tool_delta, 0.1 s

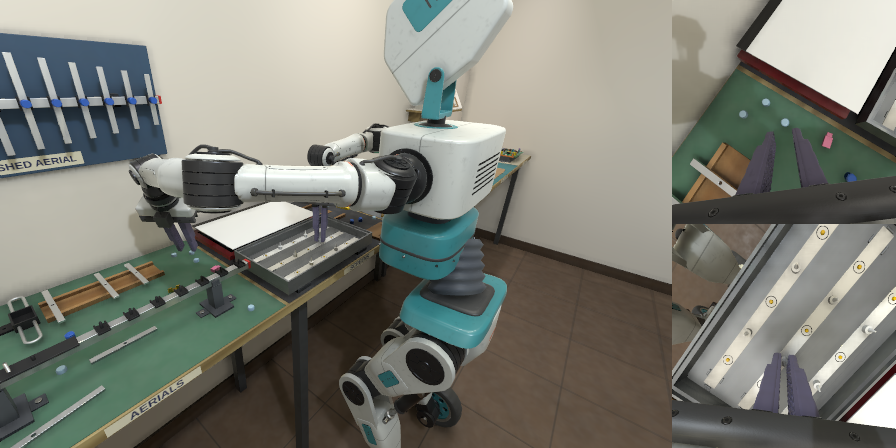R -37 462 886, 0 100 0, -99 0 17, 9. L -401 434 759, -1 93 38, 100 0 1, 26. Base. Camera 1306, 1 42 91, 100 -3 0

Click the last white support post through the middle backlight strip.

R500499508500500500491 B500500500
